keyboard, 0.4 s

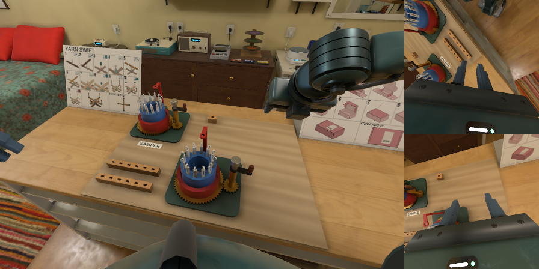R 201 245 354, 12 78 61, 98 0 -19, 60. L -400 263 233, 38 92 8, -85 39 -34, 24. Base. Head -6 43. Camera 510, 0 68 73, 100 0 0

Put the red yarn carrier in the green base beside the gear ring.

R> d6 f5 s2
